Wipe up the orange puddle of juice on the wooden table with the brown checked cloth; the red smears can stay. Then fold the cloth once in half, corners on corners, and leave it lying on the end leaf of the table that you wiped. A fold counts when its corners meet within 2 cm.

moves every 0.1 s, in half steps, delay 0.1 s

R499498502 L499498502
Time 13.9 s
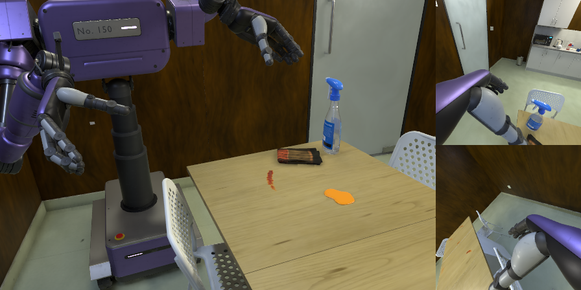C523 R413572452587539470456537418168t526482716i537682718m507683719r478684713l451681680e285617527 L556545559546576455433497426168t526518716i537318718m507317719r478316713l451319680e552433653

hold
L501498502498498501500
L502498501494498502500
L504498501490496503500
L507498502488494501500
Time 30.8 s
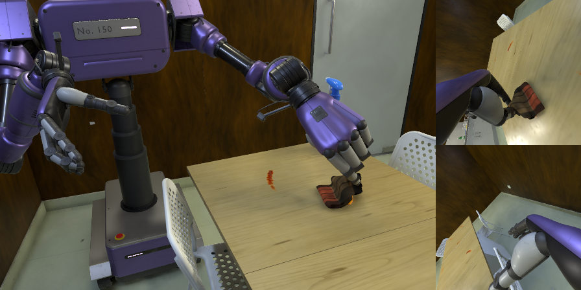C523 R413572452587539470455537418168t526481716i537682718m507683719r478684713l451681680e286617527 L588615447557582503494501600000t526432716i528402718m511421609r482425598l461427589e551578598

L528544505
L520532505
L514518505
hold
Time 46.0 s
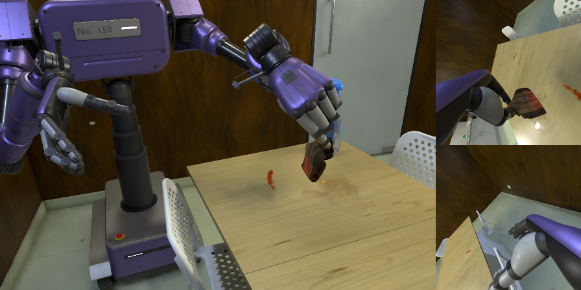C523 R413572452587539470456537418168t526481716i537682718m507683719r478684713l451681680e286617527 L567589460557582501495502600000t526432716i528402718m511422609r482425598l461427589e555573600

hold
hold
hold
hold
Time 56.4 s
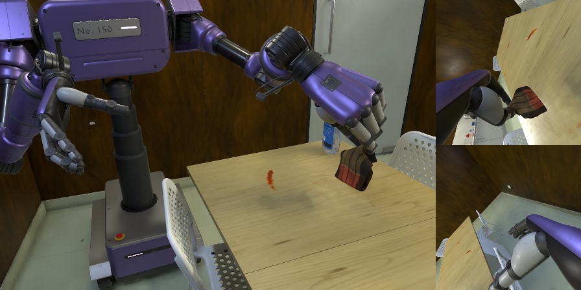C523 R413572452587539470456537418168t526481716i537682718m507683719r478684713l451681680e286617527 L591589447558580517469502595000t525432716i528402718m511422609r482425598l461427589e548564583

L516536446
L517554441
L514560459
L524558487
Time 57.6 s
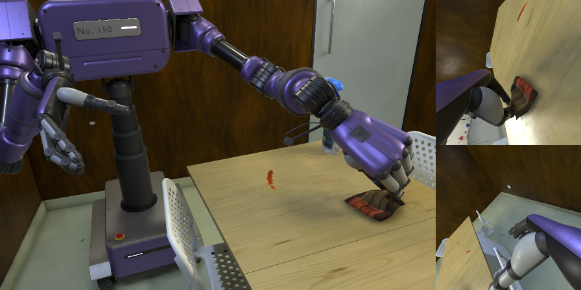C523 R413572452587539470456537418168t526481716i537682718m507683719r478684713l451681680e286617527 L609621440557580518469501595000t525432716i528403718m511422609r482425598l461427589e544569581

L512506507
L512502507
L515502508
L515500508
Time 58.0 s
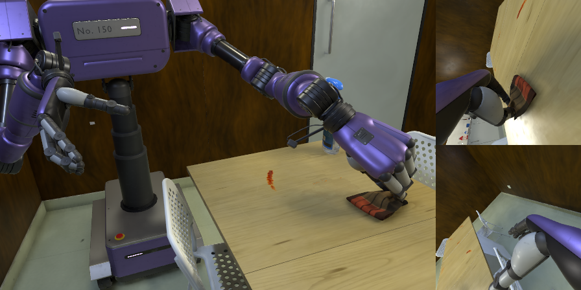C523 R413572452587539470456537418168t526481716i537682718m507683719r478684713l451681680e286617527 L612622440558580517469502595000t525432716i528403718m511422609r482425598l461427589e545569582

L515500508
L515502508
L512494507
L497462503
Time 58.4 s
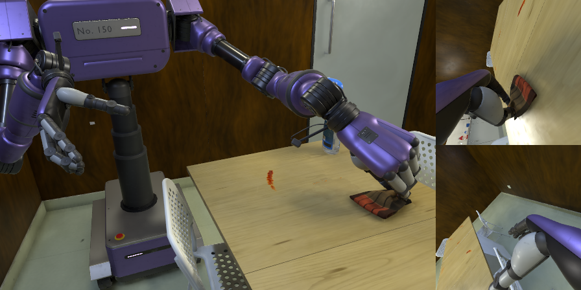C523 R413572452587539470456537418168t526481716i537682718m507683719r478684713l451681680e286617527 L615622441558580517469502595000t525432716i528403718m511422609r482425598l461427589e545569583

L479424498
L461404492
L448408493
L437424505
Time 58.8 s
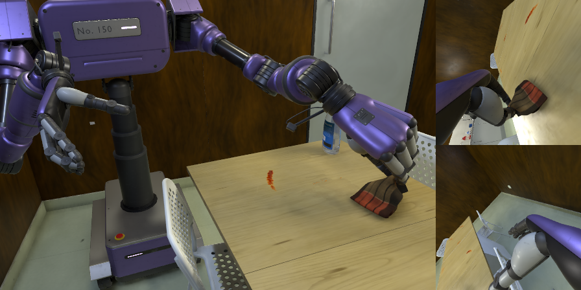C523 R413572453587539470456537418168t526481716i537682718m507683719r478684713l451681680e286617527 L610607440558580515470504595000t525432716i528403718m511422609r482425598l461427589e547567583

L431436521e489484476
L427444536
L426454547
L423468554
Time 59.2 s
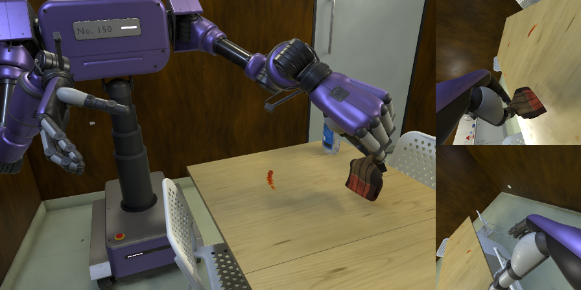C523 R413572453587539471456537418168t526481716i537682718m507683719r478684713l451681680e285617527 L593593447559580513471506595000t525432716i528402718m511422609r482425598l461427589e550567588

L424478556
L425484560
L428494561
L434522555509492504500e482516488
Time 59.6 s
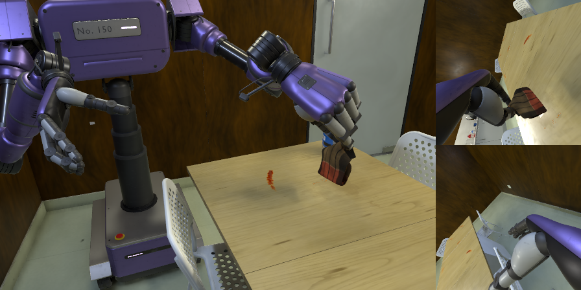C523 R413572452587539471456537418168t526481716i537682718m507683719r478684713l451681680e285617527 L578589458559580512471507596000t525432716i528402718m511422609r482425598l461427589e552571593

L450552545511490501500
L480574532511490501500
L509580526509492502500
L538574525
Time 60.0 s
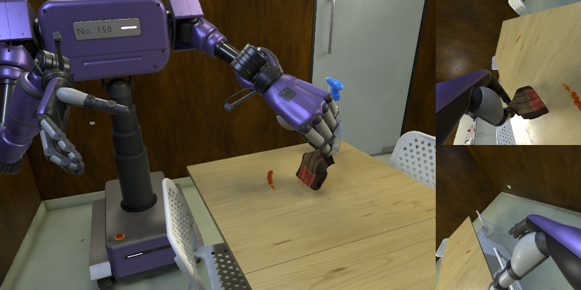C523 R413572452587539470456537418168t526481716i537682718m507683719r478684713l451681680e286617527 L571603468559579517467504594000t525432716i528403718m511422609r482425598l461427589e551579599

L552566523
L551560519
L540558518e503512518
L526550514
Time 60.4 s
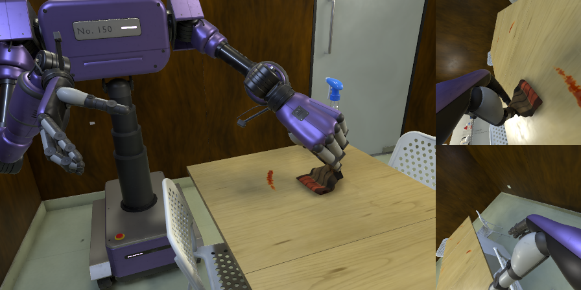C523 R413572452587539470455537418168t526481716i537682718m507683719r478684713l451681680e286617527 L581617472558579520466501594000t525432716i528403718m511422609r482425598l461427589e553582607

L520538511
L515518508
L515504508
L515504510
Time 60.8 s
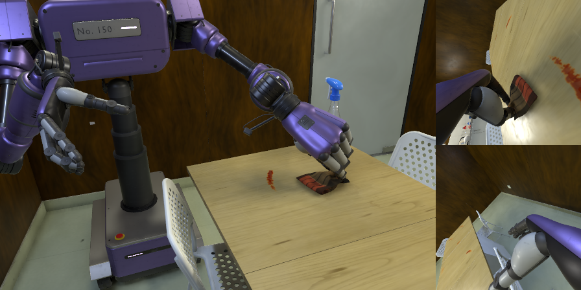C523 R413572453587539470456537418168t526481716i537682718m507683719r478684713l451681680e286617527 L584622473558579519466502594000t525432716i528403718m511422609r482425598l461427589e554583609

L517504510
L517502510
L517504510
L517504510
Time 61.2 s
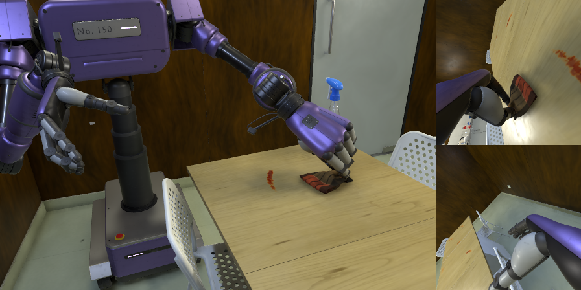C523 R413572452587539470456537418168t526481716i537682718m507683719r478684713l451681680e286617527 L588622474558579519466502594000t525432716i528403718m511422609r482425598l461427589e555582612

L517502508
L517502508
L517502510
L519502509
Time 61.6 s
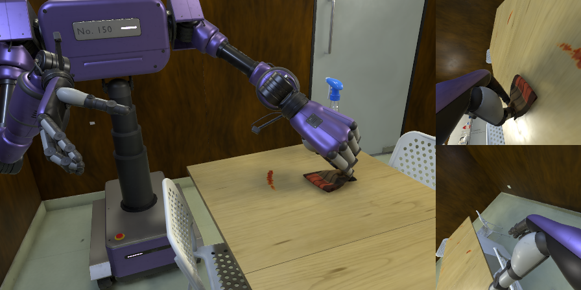C523 R413572452587539470456537418168t526481716i537682718m507683719r478684713l451681680e286617527 L591622475558579519466502594000t525432716i528403718m511422609r482425598l461427589e556582613

L519504509
L517504510
L517502510
L517504510
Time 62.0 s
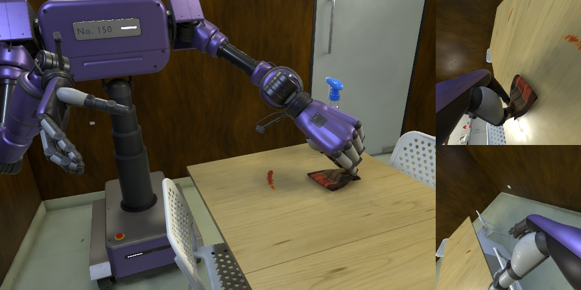C523 R413572453587539470456537418168t526481716i537682718m507683719r478684713l451681680e286617527 L595622477558579519466502594000t525432716i528403718m511422609r482425598l461427589e558581615

L517504510
L515502510
L515504510
L512504507
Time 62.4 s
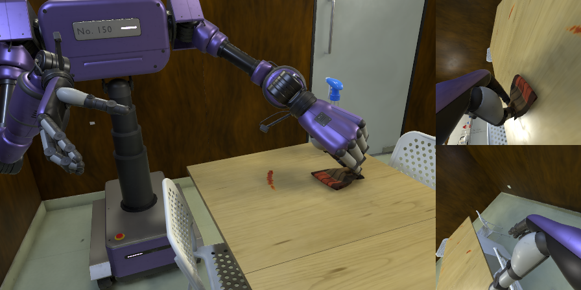C523 R413572453587539470456537418168t526481716i537682718m507683719r478684713l451681680e286617527 L598622478558579519466502594000t525432716i528403718m511422609r482425598l461427589e559580617

hold
hold
hold
L508502506
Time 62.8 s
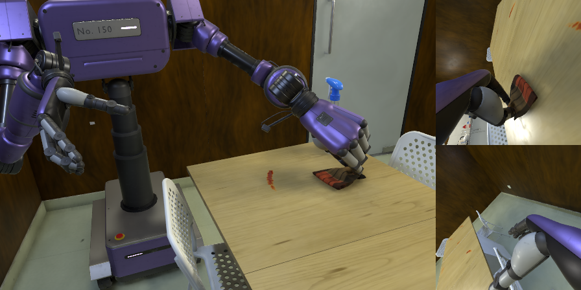C523 R413572453587539470456537418168t526481716i537682718m507683719r478684713l451681680e286617527 L599622478558579519466502594000t525432716i528403718m511422609r482425598l461427589e559580617

L513502509
L517504510
L517502508
L510502506
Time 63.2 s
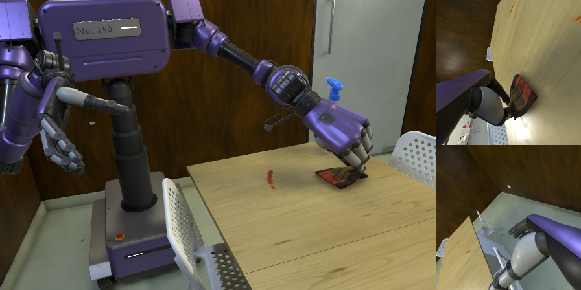C523 R413572453587539470456537418168t526481716i537682718m507683719r478684713l451681680e286617527 L601622479558579519466502594000t525432716i528403718m511422609r482425598l461427589e560580618

L504504505
Le493500481
hold
hold
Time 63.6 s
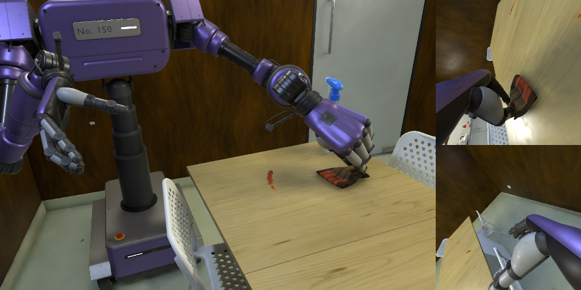C523 R413572453587539470456537418168t526481716i537682718m507683719r478684713l451681680e286617527 L602622479558579519466502594000t525432716i528403718m511422609r482425598l461427589e560579619

L499498502
hold
hold
hold
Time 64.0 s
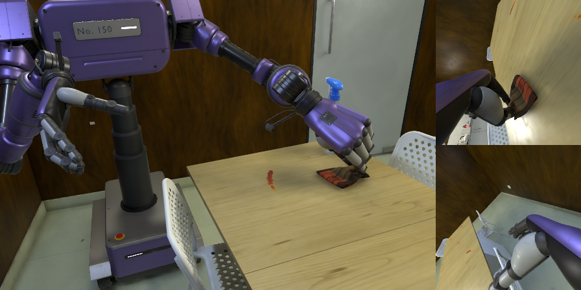C523 R413572452587539470456537418168t526481716i537682718m507683719r478684713l451681680e286617527 L602622479558579519466502594000t525432716i528403718m511422609r482425598l461427589e560579619

hold
L499498502
hold
hold
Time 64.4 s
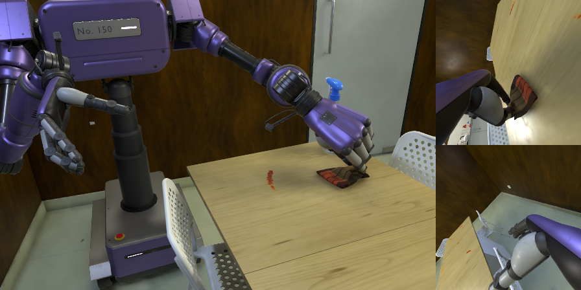C523 R413572452587539470456537418168t526481716i537682718m507683719r478684713l451681680e286617527 L602622479558579519466502594000t525432716i528403718m511422609r482425598l461427589e560578619

hold
hold
Lt504480493i504521492m500501503r500501503l501501503
Lt502497499i501505499m500502513r500504511l502503510
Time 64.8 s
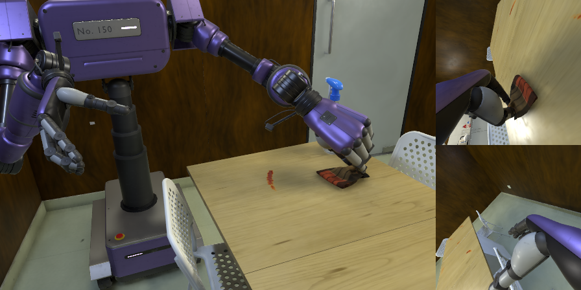C523 R413572452587539470456537418168t526481716i537682718m507683719r478684713l451681680e286617527 L602622479558579519466502594000t525432716i528403718m511422609r482425598l461427589e560578619

Lt501508501i499494501m500500513r500503509l501503508
Lt500510502i498492501m500501515r500503512l501503511
Lt500510502i498492501m500500509r500501508l501501507
Li499494501m500501506r500502505l501501504
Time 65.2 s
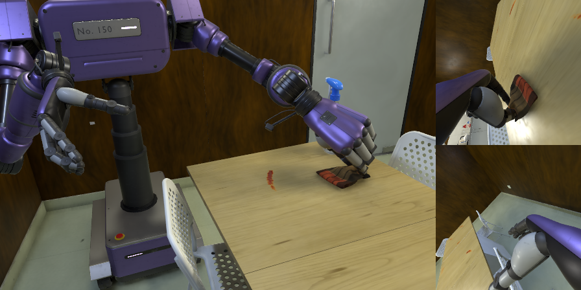C523 R413572452587539470456537418168t526481716i537682718m507683719r478684713l451681680e286617527 L602622479558579519466502594004t526440717i527396719m511424626r482429612l462432601e560578619

Lt501504501i500499501r500500502l501500502
Li500501500
Lt501501500
Lt501499500
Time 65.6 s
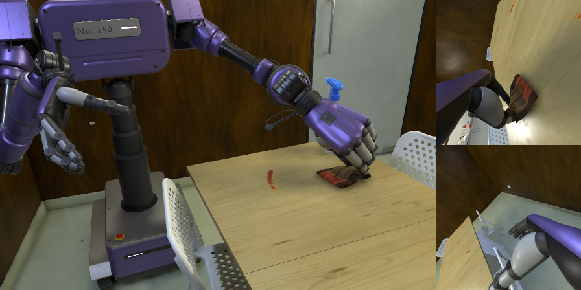C523 R413572452587539470456537418168t526481716i537682718m507683719r478684713l451681680e286617527 L602622479558579519466502594009t526445718i527394720m511424629r482430615l463432604e560578619

hold
Lt501498500
hold
L501500502t501498499
